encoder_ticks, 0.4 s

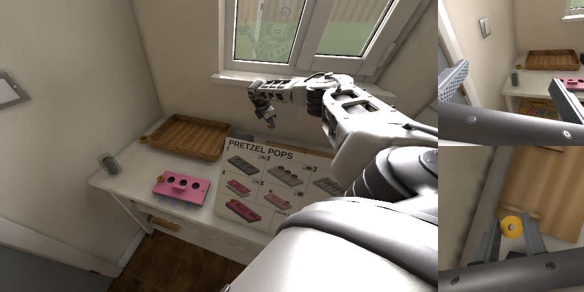R joints 85 57 -107 48 -107 83 112, 452 -623 166, -22 -47 -86, -90 43 0, 28. L joints -5 38 64 113 114 -87 121, 339 423 423, 77 -63 -7, -61 -71 -35, 110. Torso joints 474. Base. Head -36 42. Camera 108 -49 574, 60 -44 -67, -59 -81 0
3019,2692,826,2600,825,2989,3325,28,1990,2481,2775,3335,3340,1060,3426,110,474,0,0,2048,1637,2526

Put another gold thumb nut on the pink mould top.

3057,2606,849,2647,831,3098,3436,19,1990,2481,2775,3334,3340,1060,3426,110,474,0,0,2048,1638,2526
